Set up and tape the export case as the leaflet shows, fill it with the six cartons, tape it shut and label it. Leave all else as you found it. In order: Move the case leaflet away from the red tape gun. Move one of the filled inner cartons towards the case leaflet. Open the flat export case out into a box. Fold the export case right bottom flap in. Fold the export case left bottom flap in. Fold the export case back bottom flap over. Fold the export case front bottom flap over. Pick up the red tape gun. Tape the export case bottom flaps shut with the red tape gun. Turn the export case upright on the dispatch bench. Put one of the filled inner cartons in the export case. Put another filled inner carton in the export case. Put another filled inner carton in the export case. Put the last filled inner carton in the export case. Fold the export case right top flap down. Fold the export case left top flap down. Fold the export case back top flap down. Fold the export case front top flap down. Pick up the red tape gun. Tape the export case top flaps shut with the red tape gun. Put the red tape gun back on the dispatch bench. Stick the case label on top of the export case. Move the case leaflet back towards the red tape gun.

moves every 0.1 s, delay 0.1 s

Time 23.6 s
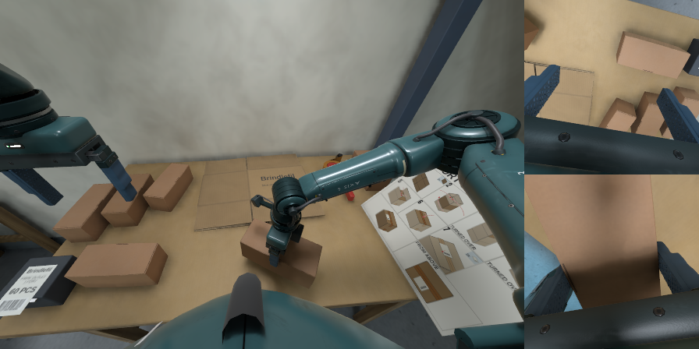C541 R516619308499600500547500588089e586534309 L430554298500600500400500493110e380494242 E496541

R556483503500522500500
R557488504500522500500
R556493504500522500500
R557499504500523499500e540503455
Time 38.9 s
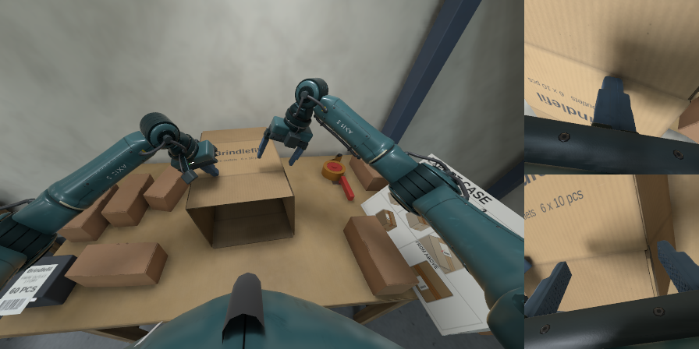C541 R510578361464593510593536505093e578560309 L464590355531588537406533500000e396567286 E496541

R510473490498525516500
R519482480496527519500
R527486471494529522500
R536491463492531526500
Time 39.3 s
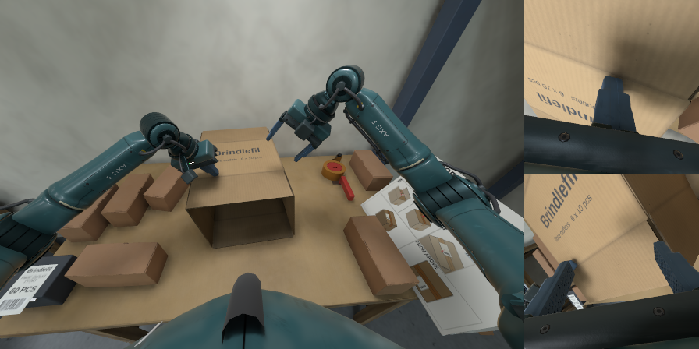C541 R517566353446580526572560464091e594566300 L464590355531588537406533500000e396567286 E496541

R541495459491532529500e556530437
R538501461490530528500
R531506468491525525500e546511428
R522511477492519522500e541495433
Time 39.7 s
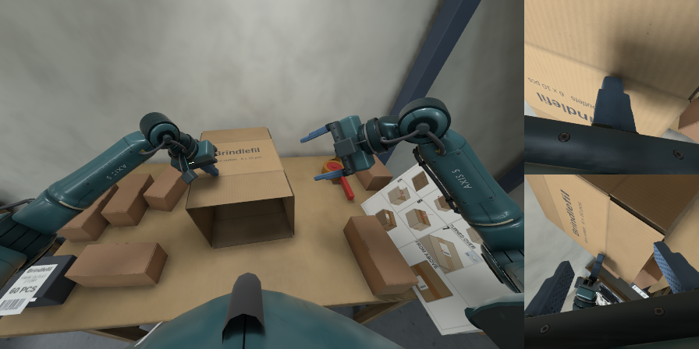C541 R531565338434562542528572437091e611575280 L464590355530588537406533500000e396567286 E496541

R516513483493515519500e532487442
R513513487493513517500e520492450
R510517489493512518500e503514453
R509523491492512521500e490533451
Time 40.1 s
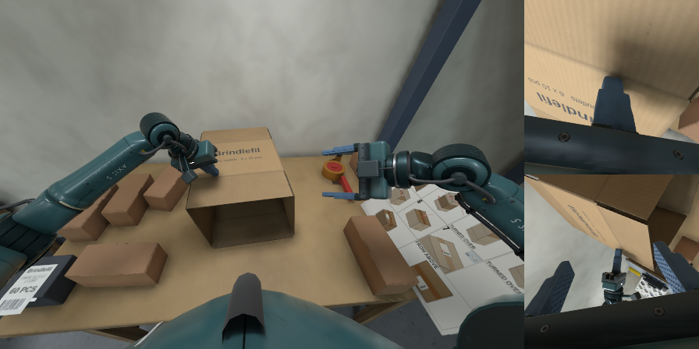C541 R539570330429548552492568427091e625572254 L464590355531588537406533500000e396568286 E496541

R509530493491513524500
R507538495490513527500
R504546498489513530500
R502551501488513531500
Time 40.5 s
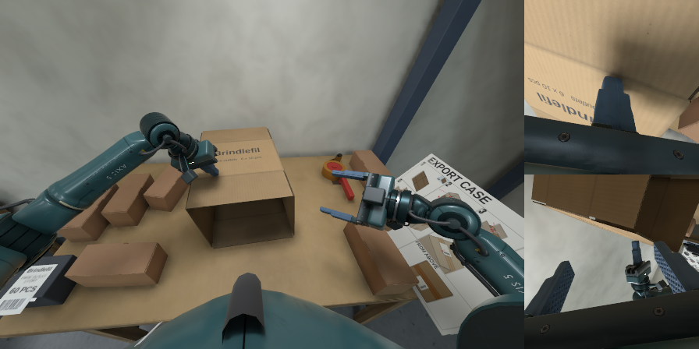C541 R542583327426528561456549425091e617587233 L464590355531588537406533500000e396567286 E496541

R501553502488512532500
R501554503489512532500
R496547503491512528500
R482529502494511517500
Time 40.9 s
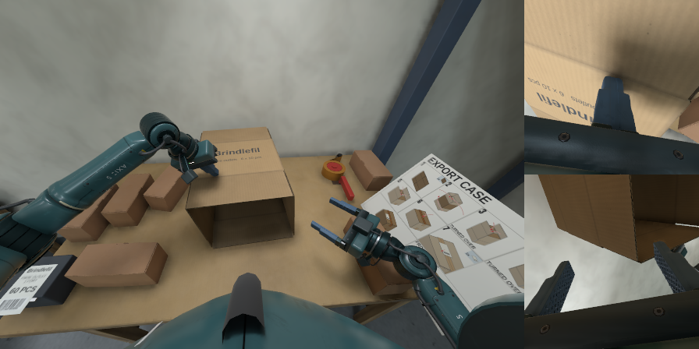C541 R543606328432502573427505432091e589605213 L464590355530588537406533500000e396567286 E496541

R470509503498510505500e471509491
R466501503499510500500
R471500503500509500500e488503497
R483500502500506500500e507499503
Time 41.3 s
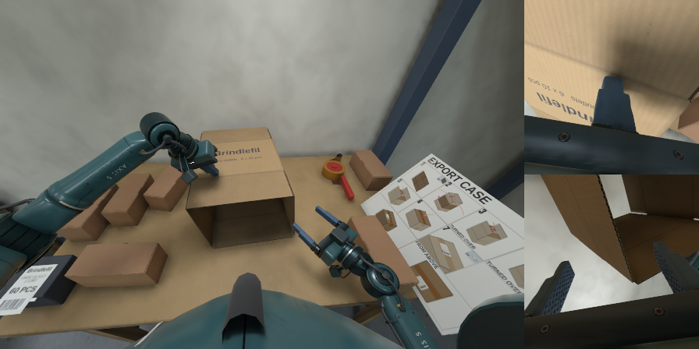C541 R532609328442500581419500442091e580608211 L464590355530588538406533500000e396567286 E496541

Re524494508
Re530492511
Re527492511
Re521493510
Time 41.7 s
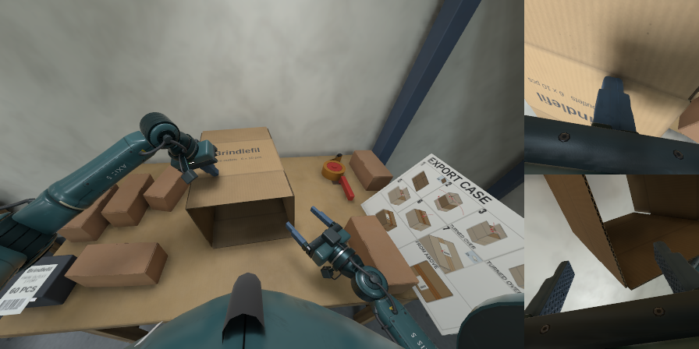C541 R529608329445500584416500445091e587606213 L464590355530588538406533500000e396567286 E496541

R499501504500501500466e517494511
R496501514500506500500e519496525
R493501524500513500500e518499539
R494501530500517499500
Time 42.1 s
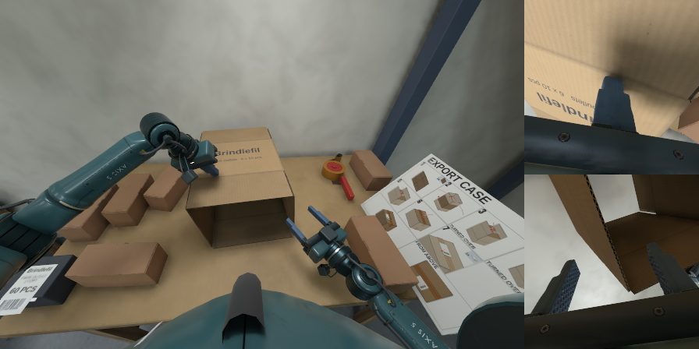C541 R527608333453499588412500453068e597604224 L464590355530588538406533500000e396567286 E496541

R496502530499517499460
R498502520499512500460
R499501509500507500460
R501501504500505500460
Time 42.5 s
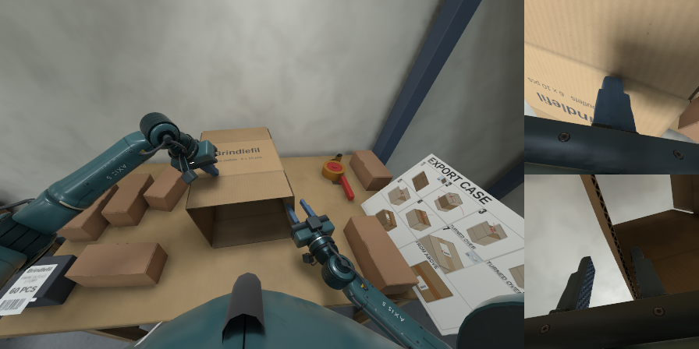C541 R526609341469500595405500469037e593607233 L464590355531588537406533500000e396567286 E496541

R501501504500505500500
R501501504500505500500
R500501503500504500500
R501501503
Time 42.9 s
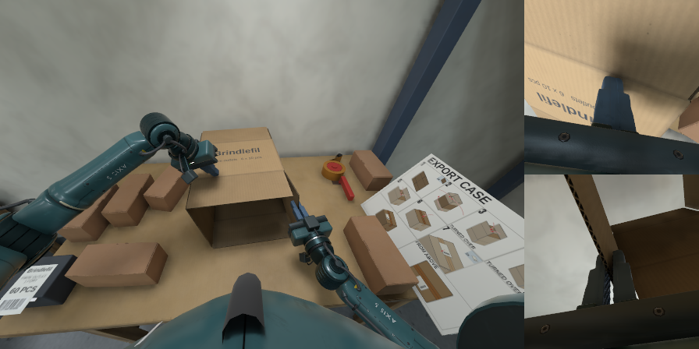C541 R526609342475500597403500475006e589609232 L464590355531587538406533500000e396567286 E496541

hold
R501501503499501501500
hold
hold
